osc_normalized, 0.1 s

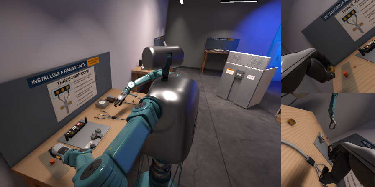R 481 -128 93, 34 29 -90, -2 95 30, 22, tips 17 21 106, 17 72 108, 6 44 74. L 423 441 128, 55 -1 -83, -82 -15 -55, 16, tips 15 -30 125, 24 -61 126, 6 -60 125. Base. Camera -133 673 723, 39 -80 -45, -89 -45 4

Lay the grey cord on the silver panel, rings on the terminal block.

[0.043, 0.065, -0.057, -0.102, -0.040, 0.045, 0.54, 0.000, 0.000, 0.000, 0.000, 0.000, 0.000, 0.000, 0.000, 0.000, -0.067, 0.075, 0.005, -0.011, -0.030, 0.008, 0.98, 0.000, 0.000, 0.000, 0.000, 0.000, 0.000, 0.000, 0.000, 0.000, 0.000, 0.000, 0.000]
